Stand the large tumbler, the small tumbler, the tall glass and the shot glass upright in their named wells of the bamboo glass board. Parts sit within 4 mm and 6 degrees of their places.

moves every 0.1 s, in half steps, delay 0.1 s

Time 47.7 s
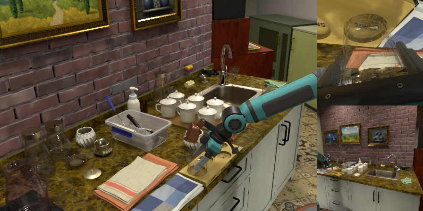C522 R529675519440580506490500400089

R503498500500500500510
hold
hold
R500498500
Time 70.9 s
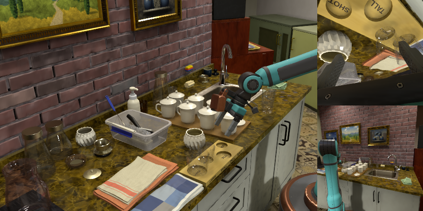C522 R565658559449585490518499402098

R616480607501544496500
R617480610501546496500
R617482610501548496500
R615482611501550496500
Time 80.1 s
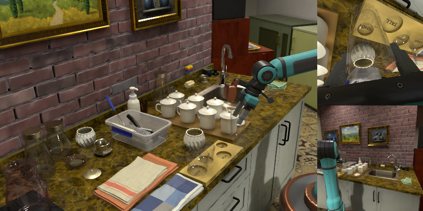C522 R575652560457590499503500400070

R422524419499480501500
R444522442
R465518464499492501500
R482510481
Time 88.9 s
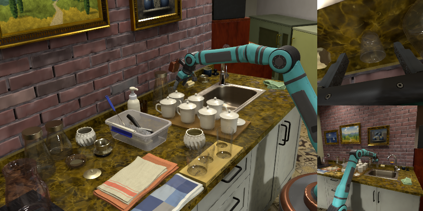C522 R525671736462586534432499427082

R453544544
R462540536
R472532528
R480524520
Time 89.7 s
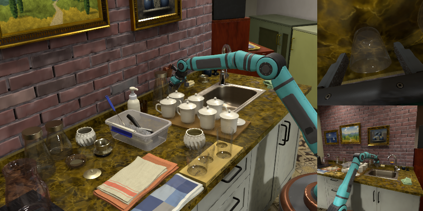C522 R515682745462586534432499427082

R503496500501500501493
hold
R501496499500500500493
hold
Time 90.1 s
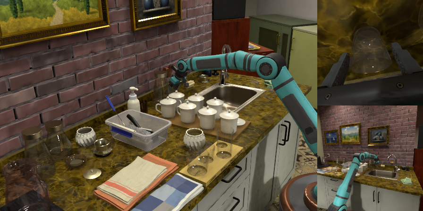C522 R515682745462586535432499427075

R501496499500500500493
hold
R503496497500500500493
hold
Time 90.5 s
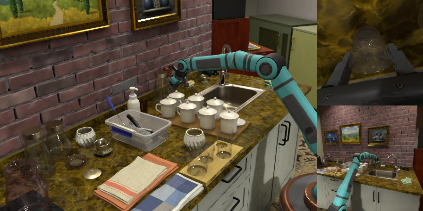C522 R515682745462586534432499427062

R501494499
R501488499
R501476499500500500493
R503456497501500501504
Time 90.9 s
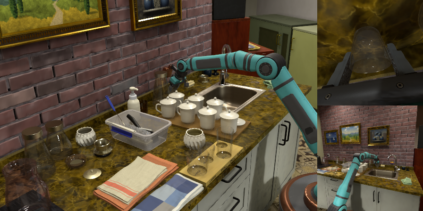C522 R515681745462586534432499427060

R503438497
R503436497
R501446499
R501464499
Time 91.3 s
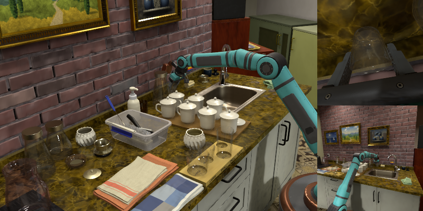C522 R515673745462586535432500427060

hold
hold
hold
hold
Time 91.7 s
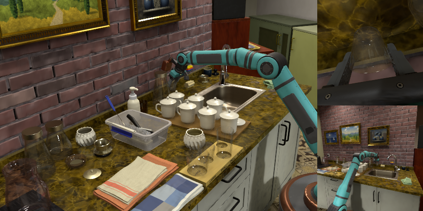C522 R515671745462586535432500427060

R513486488500498500500
R527472476500496500500
R550452451500490500500
R570436428500486500500
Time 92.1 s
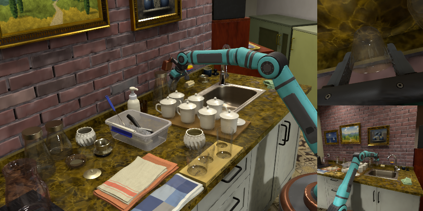C522 R517669743462586534433500426060

R581426409500480500500
R585422396500478500500
R583426389499476499500
R579430382499474499500
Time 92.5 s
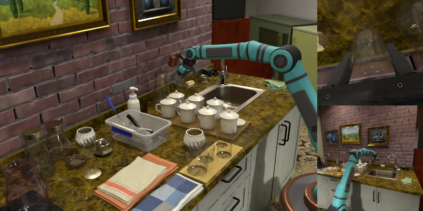C522 R529658730458586531441500419060

R574436376499472499500
R569438372500468500500
R565444368500468500500
R559448362500466500500
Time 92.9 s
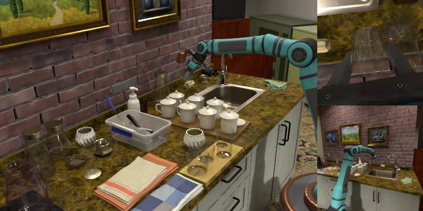C522 R539649713455586525452500412060

R553456357499466499500
R547462352499464499500
R543468348499464499500
R537472345500462500500
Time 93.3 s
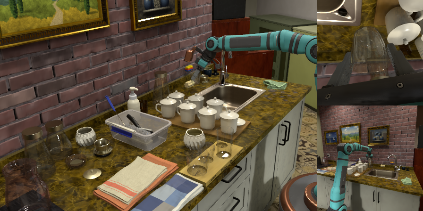C522 R547642691451586516469500405060

R532478344500462500500
R525482343499462501500
R521488342497462500500
R517492340497460500500
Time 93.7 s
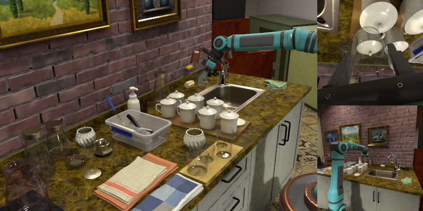C522 R553639664449586505491501400060

R512496339499460499500
R512500339499460499500
R512502339500462500500
R512504339499462501500
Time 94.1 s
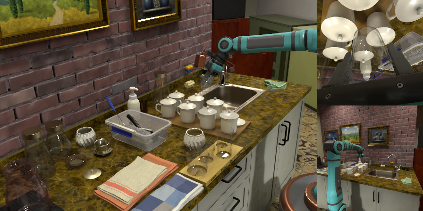C522 R555639639449586494513500401060

R512510339499464501500
R514514341499464499500
R514520341499464499500
R514526343499466499500
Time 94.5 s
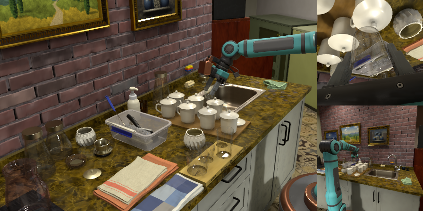C522 R557640614451586484532500405060

R514538346497468500500
R516548350499468501500
R518566360500470500500
R517582373500472500500
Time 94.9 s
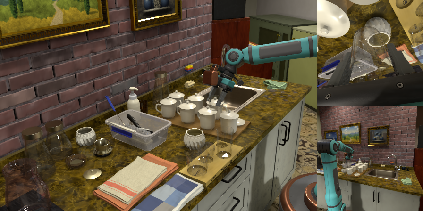C522 R559647591455586476548500412060

R517598389499474499500
R516606401499478499500
R514602419499482499500
R512590436499486501500
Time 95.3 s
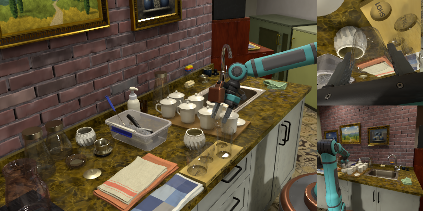C522 R562662573459586470559500420060

R509566457499490501500
R507546474
R505524488500496500500
hold
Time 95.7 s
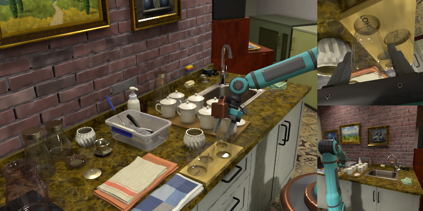C522 R563673566460586467564500423060

R501502499
hold
hold
hold
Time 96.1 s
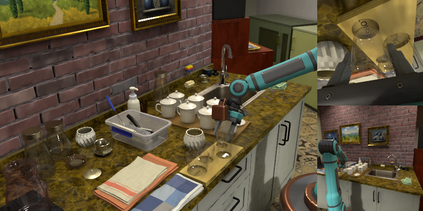C522 R563674566461586467564500423060

hold
hold
R501498501
hold
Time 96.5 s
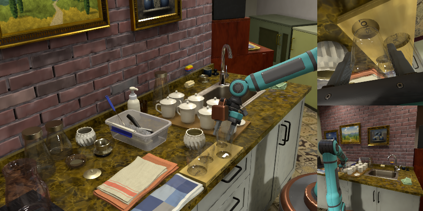C522 R563674566461586467564500423060

hold
R501500501
R501504501
R501508501
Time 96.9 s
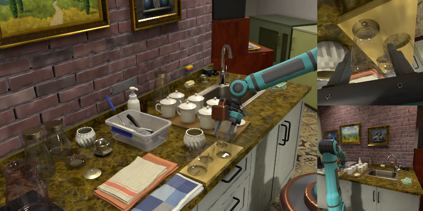C522 R563674566461586467564500423060

R503512500
R503512500
R503514500
R503514500
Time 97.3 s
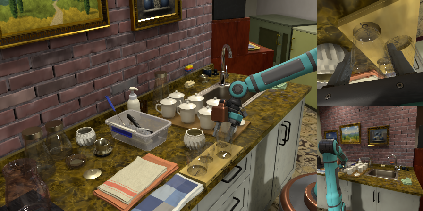C522 R563677566461586467564500423060

R503514500
R503512500
R501512501
R501512501
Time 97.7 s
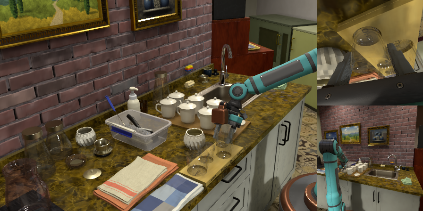C522 R563679566461586467564500423060

hold
R503498500
hold
hold
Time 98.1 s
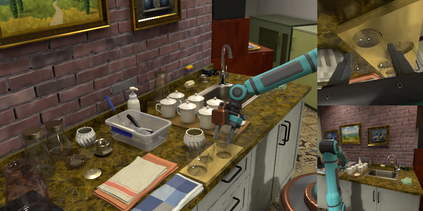C522 R563680566461586467564500423060

hold
hold
hold
R501498499500500500510
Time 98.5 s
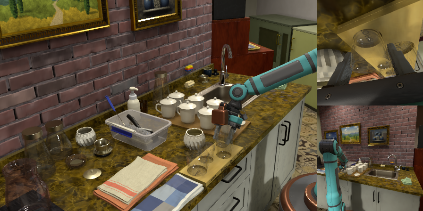C522 R563680566461586467564500423060

hold
hold
hold
R501494501
